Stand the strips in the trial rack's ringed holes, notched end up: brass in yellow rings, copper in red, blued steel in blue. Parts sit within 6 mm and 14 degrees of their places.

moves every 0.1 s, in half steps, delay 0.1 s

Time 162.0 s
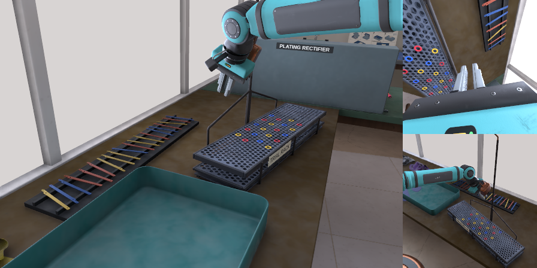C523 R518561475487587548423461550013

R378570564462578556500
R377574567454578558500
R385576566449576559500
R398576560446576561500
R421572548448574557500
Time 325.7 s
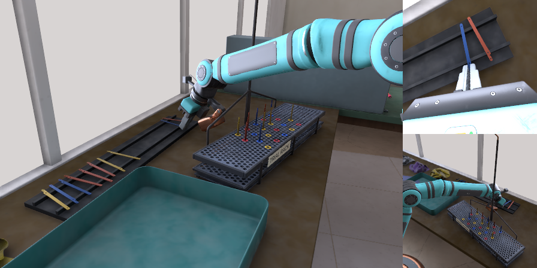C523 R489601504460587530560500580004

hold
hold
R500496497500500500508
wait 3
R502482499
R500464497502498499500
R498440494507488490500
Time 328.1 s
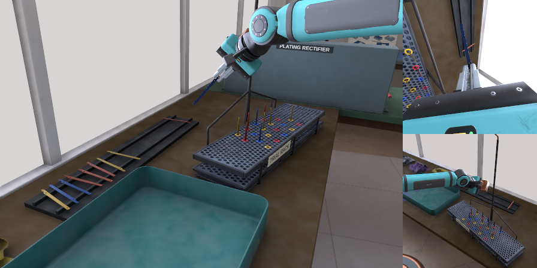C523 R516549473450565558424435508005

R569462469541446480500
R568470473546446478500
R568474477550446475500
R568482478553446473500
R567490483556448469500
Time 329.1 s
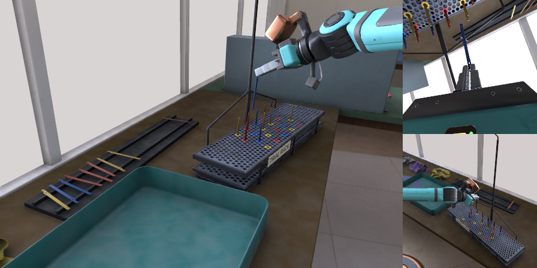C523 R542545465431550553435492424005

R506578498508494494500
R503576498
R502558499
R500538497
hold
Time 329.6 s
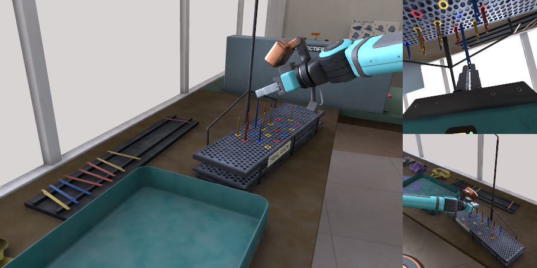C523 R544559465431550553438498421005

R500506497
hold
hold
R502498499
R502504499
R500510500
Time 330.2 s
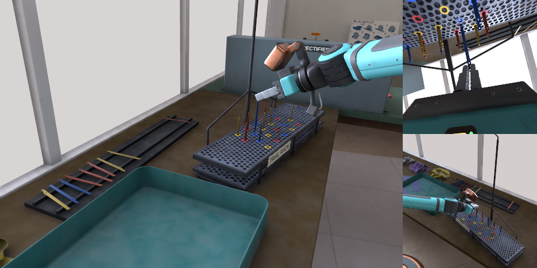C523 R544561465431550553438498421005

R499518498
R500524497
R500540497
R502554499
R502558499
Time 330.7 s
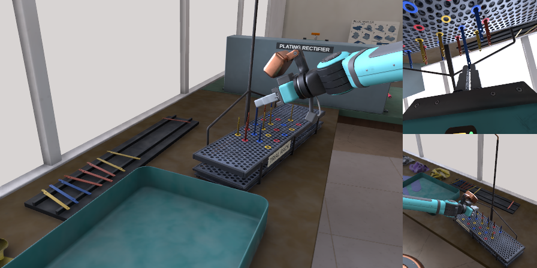C523 R543567465431550553438498421005

R502552499
R500542497
R500530497
hold
R502506499
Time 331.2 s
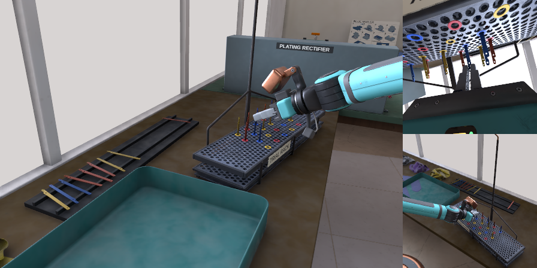C523 R543577465431550553438498421005

hold
hold
hold
R500496497501500502510
R500496497501500502508
hold
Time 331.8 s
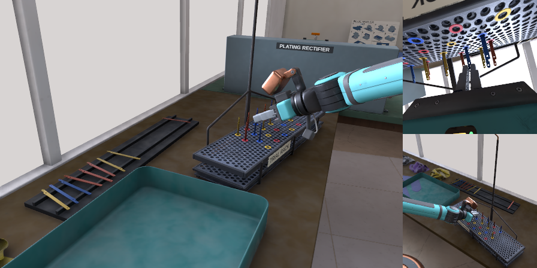C523 R543577465431550553438498421008

R502498499500500500500
hold
hold
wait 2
R500482497
R498464497
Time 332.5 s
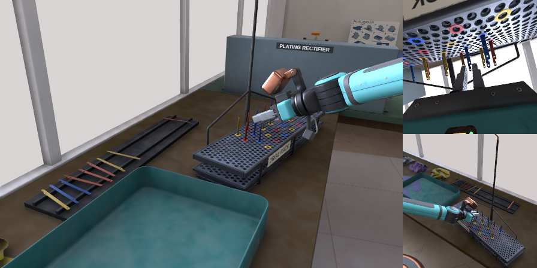C523 R544577465431550553438498421013

R482448494500496497500
R459444489501492494500
R420446481500484490500
R384452475496478485500
R357466470495474479500
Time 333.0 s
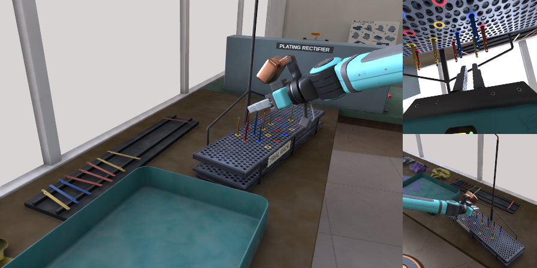C523 R537569464430551550442500419013

R346484468492472474500
R342506468488474470500
R343522469485476465500
R344538472482482460500
R349548473478486457500
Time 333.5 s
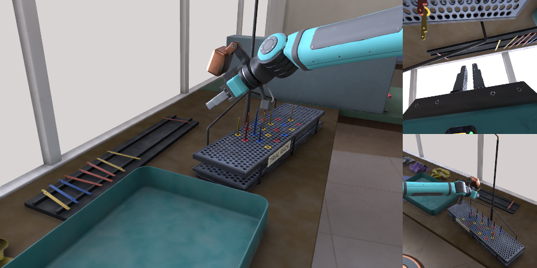C523 R506566458434568533458504409013

R354558474476490454500
R357562476473494450500
R360566477474498448500
R364568478473504446500
R375568478476506447500
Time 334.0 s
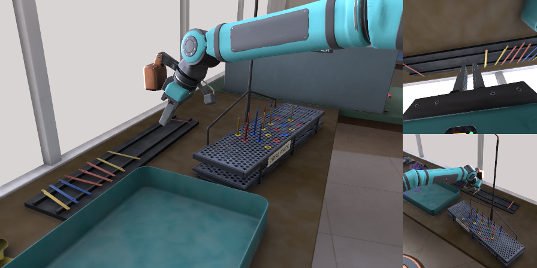C523 R475579453460590515465501406013

R388566480478508448500
R410560484483506457500
R433552488487506467500
R459538491492504480500
R479524496495502489500
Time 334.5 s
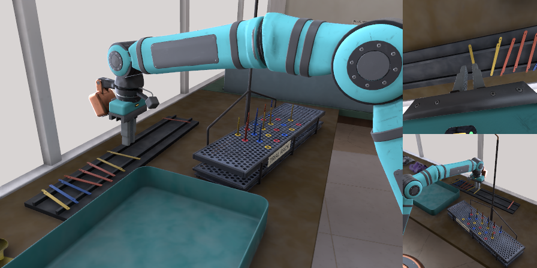C523 R452593449494600502461500408013

R492512497
R497504499499500498500
hold
hold
hold
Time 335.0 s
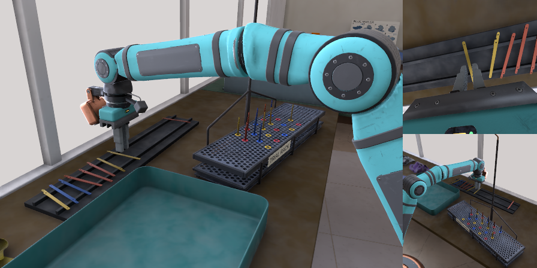C523 R449596449500600500460500408013

hold
hold
R503496501
hold
R504496500
R504496500
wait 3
R503512501
R501526502
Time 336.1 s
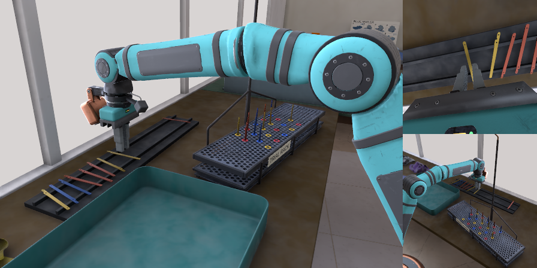C523 R449596449500600500460500408013

R501532502
R500528500
R502516499
hold
hold
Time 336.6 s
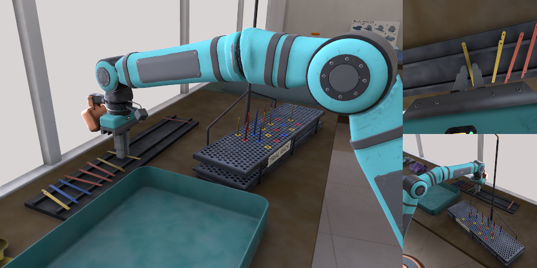C523 R449602449500600500460500408013

hold
R502496499500500500497
R502496499500500500496
hold
R504498500500500500497
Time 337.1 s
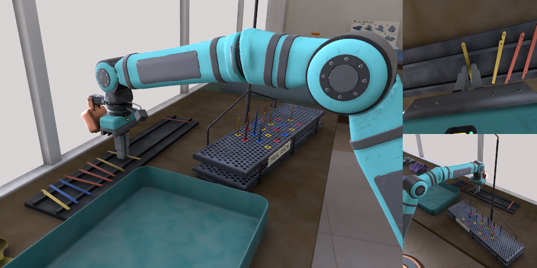C523 R449602449500600500460500408008

hold
hold
R502498499
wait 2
R502488499500506500500
R503480501500516500500
R503476501500542500500
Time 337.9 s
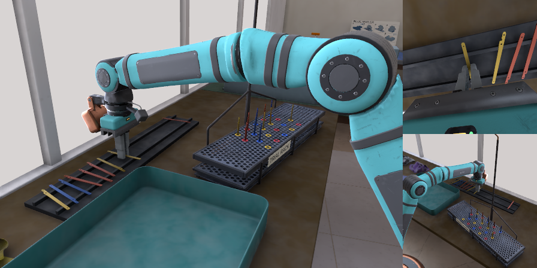C523 R449602449500600500459500409007

R505480502500570500500
R505488502500600500500
R506492501501618502500
R504496501501628501500
R506496502500632500500
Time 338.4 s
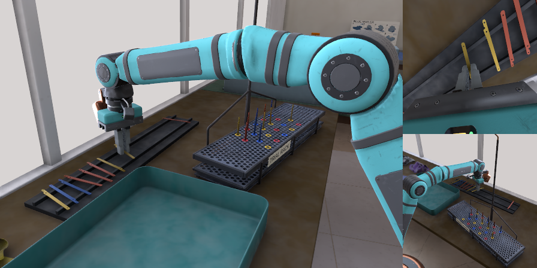C523 R449599449500600500419500441007

R505498503500634500500
R506498501500636500500
R506496502500636500500
R506496501500634500500
R505496502500634500500
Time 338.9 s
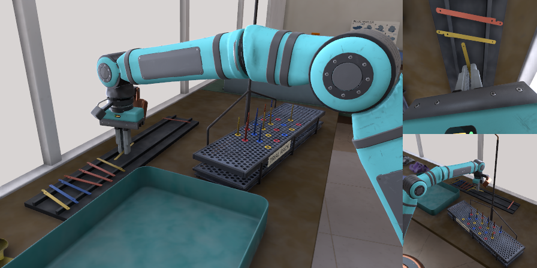C523 R450599450500600500406500534007

R505498501500634500500
R504498502500628500500
R506498502500620500500
R505504503500600500500
R504508501500576500500
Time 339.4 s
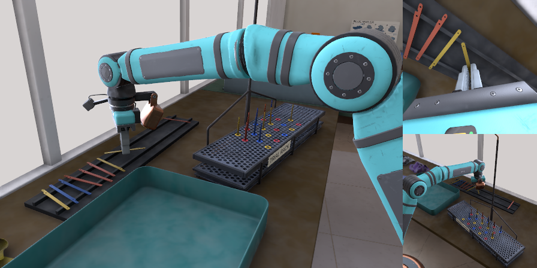C523 R450599450500600500473500596007

R504514500500546500500
R502514500
R502510500
R502504500500502500500
hold
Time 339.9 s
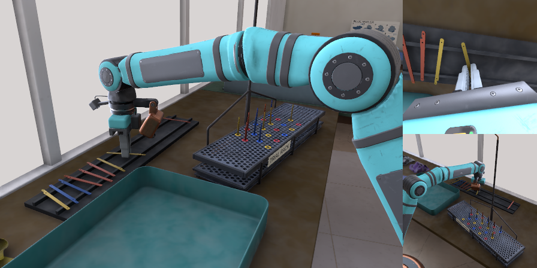C523 R451602450500600500508500600007

hold
hold
R502498500500500500507
hold
hold
hold
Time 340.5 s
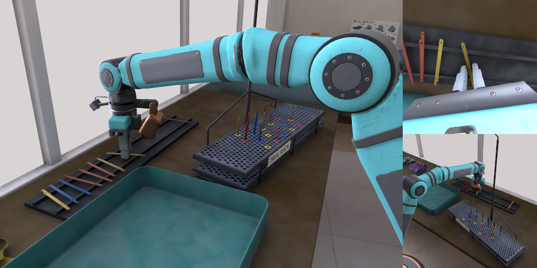C523 R451602450500600500509500600014

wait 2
R502482500
R504470500500500504500
R514460499501500512500
R526460498502500522500
R542470496503500538500
R554480495504500552500
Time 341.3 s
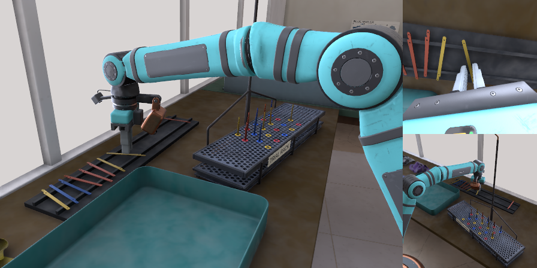C523 R452597450495600501509500600014

R556490493505502554500
R550494494504502548500
R536496495503500534500
R524498498502500522500
hold
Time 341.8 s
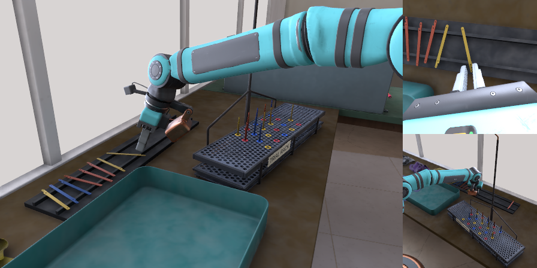C523 R462595449462593503509500600014

hold
hold
hold
R502510500
R500522500
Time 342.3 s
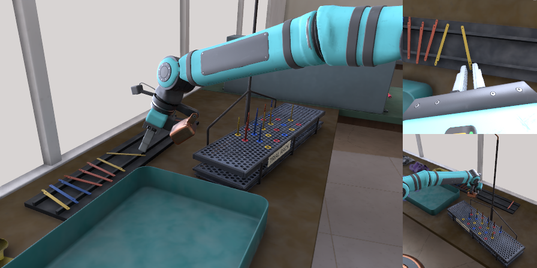C523 R463595449458591504509500600014

R500530500
R500528498
R502518498
hold
hold
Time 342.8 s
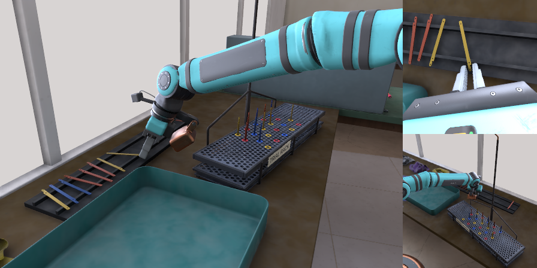C523 R463601449458591504509500600014

hold
R502496500500500502497
hold
R502496500500500500497
hold
R502498498500500500497
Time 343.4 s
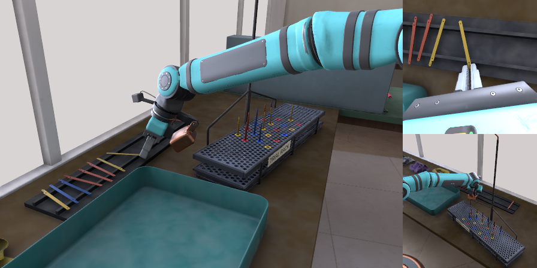C523 R463601449458590504509500600007

hold
hold
R502498500
hold
R502498500500500500508
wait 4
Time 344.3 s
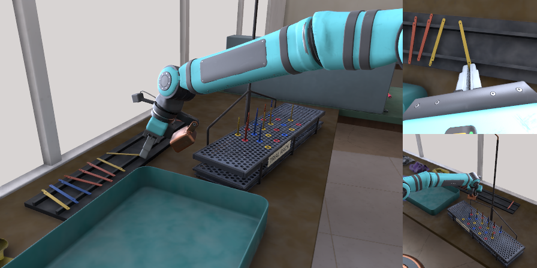C523 R463601449458590504509500600004

hold
hold
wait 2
R502480500
R504460500502498500508
R518432502512486495500
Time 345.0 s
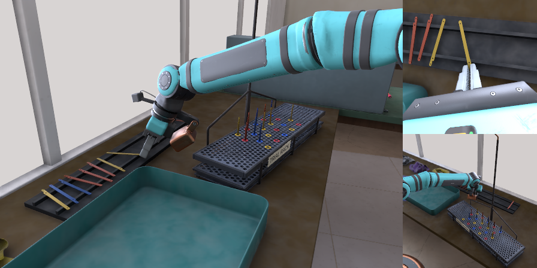C523 R463600449458591504509500600005

R539410507523472492500
R569392513542448491500
R594382520558428493500
R615384525570416496500
R624394524576414497500
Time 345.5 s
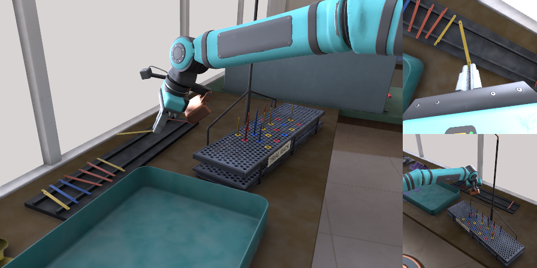C523 R475580452459590514477475594005

R625408524576418499500
R624416521574422499500
R620424520574428498500
R618432518572436497500
R615436516569442495500
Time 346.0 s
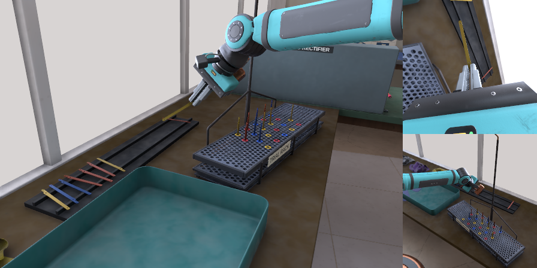C523 R500562456446578532434437542005

R611442514567446494500
R607446513566450491500
R605448512567452490500
R602452511566456487500
R602458511567458485500
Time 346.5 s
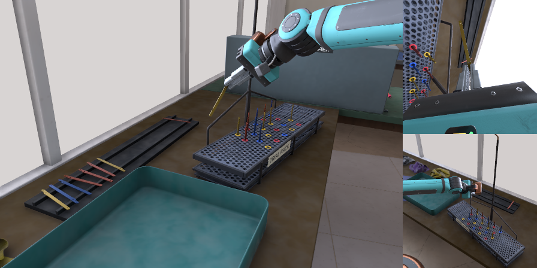C523 R523550460434562543426435482005

R599464511569460482500
R601470511572462478500
R600476509575462473500
R593486509572466471500
R581498508565472472500
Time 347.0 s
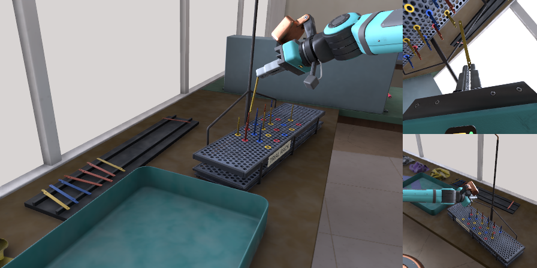C523 R544544462429548551431468435005

R561518507550478476500
R538540503533486483500
R520560502
R507576499
R503574498503500498500
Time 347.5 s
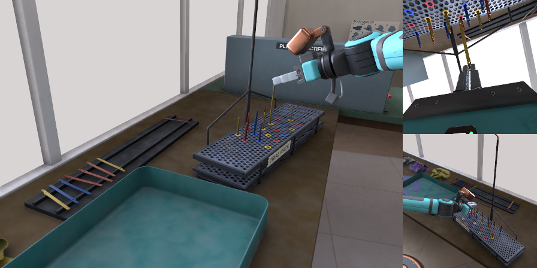C523 R554551464428542555438497421005

R500556497502500499500
R500534497
hold
hold
hold
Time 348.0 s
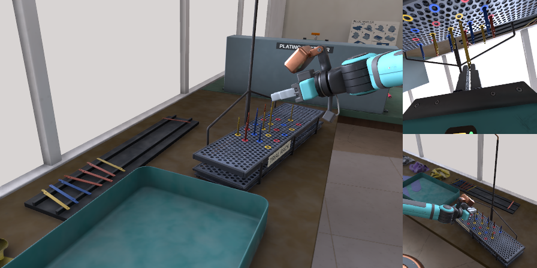C523 R554561464428542556438498421005

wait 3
R500498497
hold
hold
R499504498
R497510500
R497518500
R499524498
R500540497
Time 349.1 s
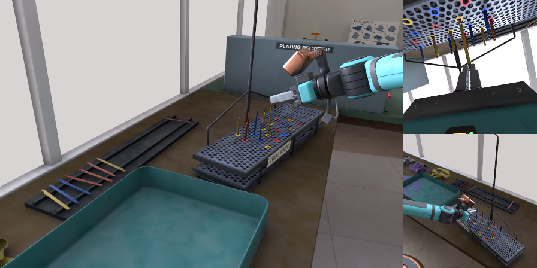C523 R554563464428542556438498421005

R500554497
R500558497
R502554499
R502542499
R502530499
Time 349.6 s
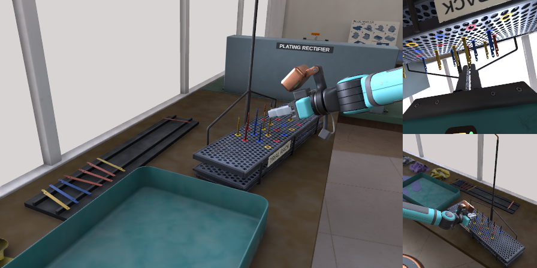C523 R554574464428542556438498421005

R500518497
hold
hold
hold
R502496499500500500510
R502496499500500500508
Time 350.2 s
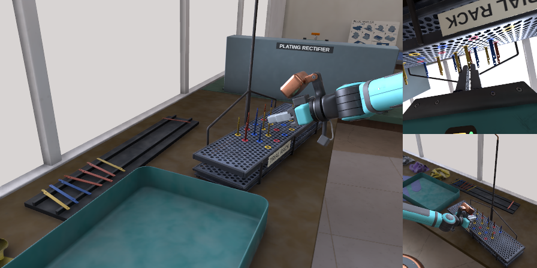C523 R554577463428542556438498421005

hold
hold
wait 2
R500480497
R496464495
R477450490498496497500
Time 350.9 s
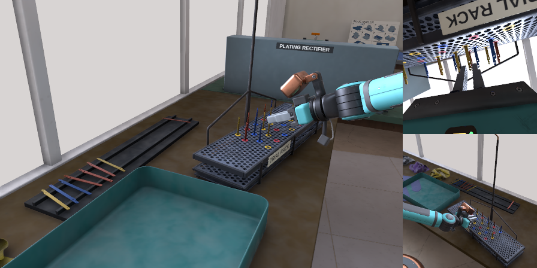C523 R554577464428542555438498421013

R452446481495492494500
R410452469491486489500
R376460456488480484500
R351474448486478481500
R341486444484478477500
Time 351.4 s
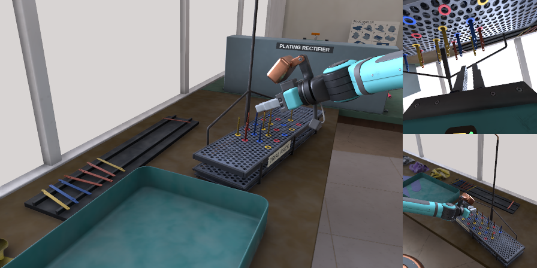C523 R541567459427548549444498417013

R338498442482480476500
R335508442479482473500
R336520445477484472500
R339532448476488467500
R341540451473494464500
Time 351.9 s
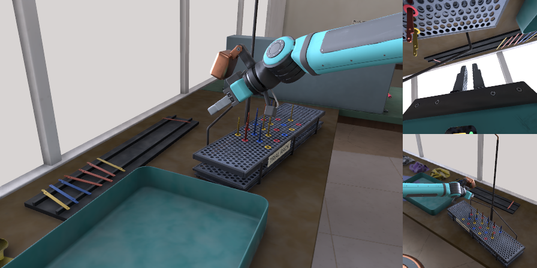C523 R507567448432567531455496411013

R343546452472498460500
R347550454473502458500
R349554456474506455500
R351556456474510453500
R354558458477514451500
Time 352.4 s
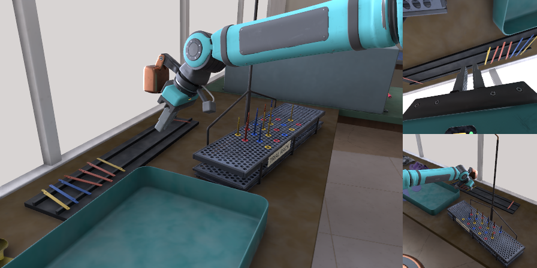C523 R474577438455588515454491412013

R360560461478514451500
R372560464482514453500
R397556470485514457500
R422550477490512466500
R450538484492508478500
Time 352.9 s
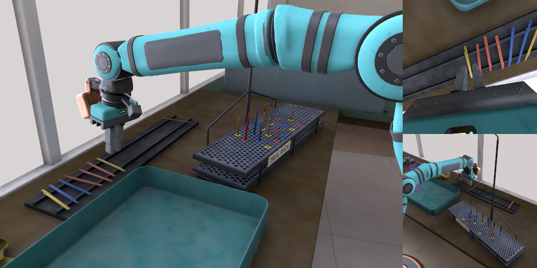C523 R445590431490599503443496418013

R471526491496504488500
hold
hold
hold
R503498500
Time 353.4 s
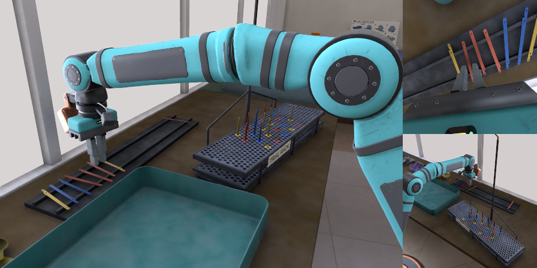C523 R438596428500600500440500420013

hold
hold
hold
hold
R504496502
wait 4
R504512499
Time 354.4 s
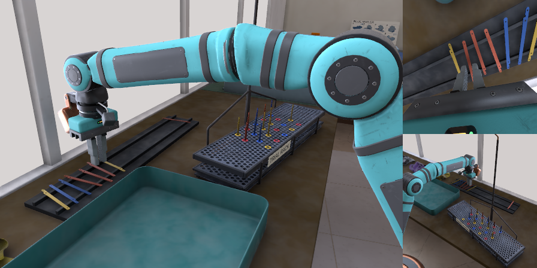C523 R438596429500600500440500420013

R506526501
R504532502
R503530500
hold
hold
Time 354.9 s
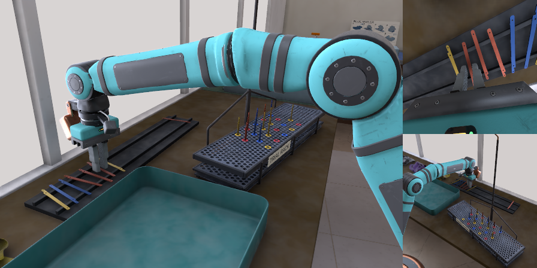C523 R438601429500600500440500420013

R503500500
R503498500
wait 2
R502496499500500500497
R502496499500500500496
hold
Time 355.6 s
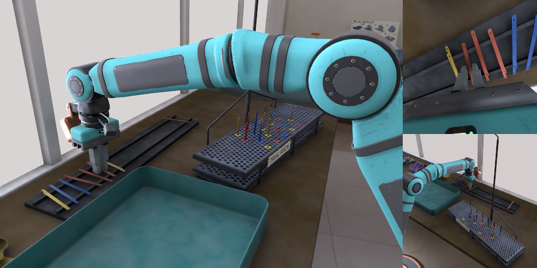C523 R438602429500600500440500420010

R503496500500500500497
hold
hold
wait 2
R503488500500506500500
R504478502500516500500
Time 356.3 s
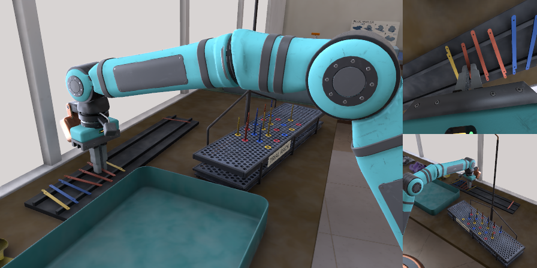C523 R438602429500600500440500420007

R508476507498542501500
R510482512500572503500
R513490518500602500500
R515494519500620500500
R516496520500630500500
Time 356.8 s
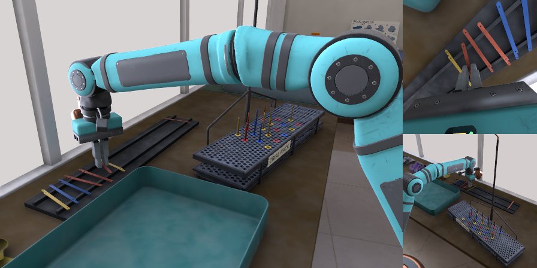C523 R439599431500600500416500446007

R515496521500634500500
R516496522500636500500
R516496522500638500500
R517496521500638500500
R516496522500636500500
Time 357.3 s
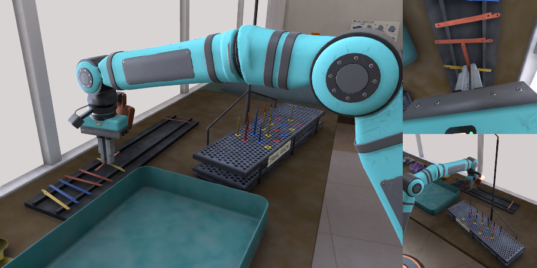C523 R442599435500600500408500539007

R515496521499636498500
R516496521499636499500
R516498520500630500500
R516498519500622500500
R513502517500602500500
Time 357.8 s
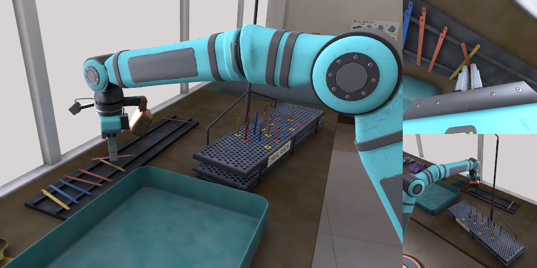C523 R445599439500600500482500598007

R510508514500578500500
R507514507500548500500
R505516503
hold
hold
